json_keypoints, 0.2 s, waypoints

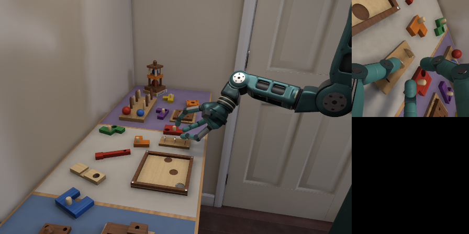R 382 275 65, 55 60 -57, 83 -37 42, 33, tips 0 -25 152, 22 12 152, -22 12 153. Base. Camera -198 695 477, 74 -49 -45, -54 -84 4
{"arm": {"points": [316.1, 201.9, 133.4, 360.2, 284.3, 53.5, 404.6, 264.7, 75.7], "thumb": [0.0, -25.0, 152.5], "index": [21.6, 12.5, 152.4], "middle": [-21.6, 12.4, 152.6]}, "base": [0.0, 0.0, 0.000]}

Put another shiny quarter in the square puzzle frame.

{"arm": {"points": [330.5, 216.2, 120.3, 374.6, 298.8, 40.7, 419.1, 278.9, 62.6], "thumb": [0.0, -25.1, 152.5], "index": [21.5, 12.6, 152.2], "middle": [-21.4, 12.9, 152.5]}, "base": [0.6, 0.0, -0.001]}
